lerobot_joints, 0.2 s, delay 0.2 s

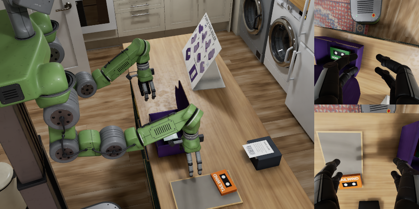R joints 7 -10 74 42 52 -135 -39, 518 -223 982, 0 1 -100, 12 99 1, 126, tips 18 -71 147, 18 71 146, -18 71 147, -18 -72 146. L joints 5 -18 75 60 83 -161 -18, 478 203 1024, 0 -21 -98, -1 98 -21, 43, tips 18 29 147, 18 -29 147, -18 -29 147, -18 29 147. Torso joints 800. Base. Camera 125 -1077 2112, 22 72 -66, 94 -34 -5
{"right_j1.pos": 6.5, "right_j2.pos": -10.2, "right_j3.pos": 73.9, "right_j4.pos": 42.3, "right_j5.pos": 51.8, "right_j6.pos": -134.8, "right_j7.pos": -38.8, "right_grip.pos": 100, "right_thumb_x.pos": 18.3, "right_thumb_y.pos": -71.1, "right_thumb_z.pos": 146.6, "right_index_x.pos": 18.4, "right_index_y.pos": 71.2, "right_index_z.pos": 146.4, "right_middle_x.pos": -18.4, "right_middle_y.pos": 70.7, "right_middle_z.pos": 146.5, "right_ring_x.pos": -18.4, "right_ring_y.pos": -71.5, "right_ring_z.pos": 146.4, "left_j1.pos": 5.0, "left_j2.pos": -18.0, "left_j3.pos": 75.2, "left_j4.pos": 59.8, "left_j5.pos": 83.4, "left_j6.pos": -160.7, "left_j7.pos": -17.7, "left_grip.pos": 34, "left_thumb_x.pos": 18.3, "left_thumb_y.pos": 29.4, "left_thumb_z.pos": 146.5, "left_index_x.pos": 18.4, "left_index_y.pos": -29.5, "left_index_z.pos": 146.6, "left_middle_x.pos": -18.4, "left_middle_y.pos": -29.4, "left_middle_z.pos": 146.7, "left_ring_x.pos": -18.4, "left_ring_y.pos": 29.4, "left_ring_z.pos": 146.7, "t1.pos": 800.4, "forward.pos": 0.0, "left.pos": 0.0, "turn_left.pos": 0.0}

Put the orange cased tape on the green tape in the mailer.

{"right_j1.pos": 12.7, "right_j2.pos": 16.5, "right_j3.pos": 52.4, "right_j4.pos": 31.8, "right_j5.pos": 45.5, "right_j6.pos": -125.9, "right_j7.pos": -55.4, "right_grip.pos": 100, "right_thumb_x.pos": 18.3, "right_thumb_y.pos": -71.1, "right_thumb_z.pos": 146.6, "right_index_x.pos": 18.4, "right_index_y.pos": 70.6, "right_index_z.pos": 146.5, "right_middle_x.pos": -18.4, "right_middle_y.pos": 70.7, "right_middle_z.pos": 146.6, "right_ring_x.pos": -18.4, "right_ring_y.pos": -71.4, "right_ring_z.pos": 146.4, "left_j1.pos": 5.0, "left_j2.pos": -18.2, "left_j3.pos": 75.4, "left_j4.pos": 59.8, "left_j5.pos": 83.5, "left_j6.pos": -160.8, "left_j7.pos": -17.6, "left_grip.pos": 34, "left_thumb_x.pos": 18.3, "left_thumb_y.pos": 29.3, "left_thumb_z.pos": 146.5, "left_index_x.pos": 18.4, "left_index_y.pos": -29.2, "left_index_z.pos": 146.6, "left_middle_x.pos": -18.4, "left_middle_y.pos": -29.8, "left_middle_z.pos": 146.7, "left_ring_x.pos": -18.4, "left_ring_y.pos": 29.6, "left_ring_z.pos": 146.7, "t1.pos": 800.4, "forward.pos": 0.0, "left.pos": -0.1, "turn_left.pos": 0.0}
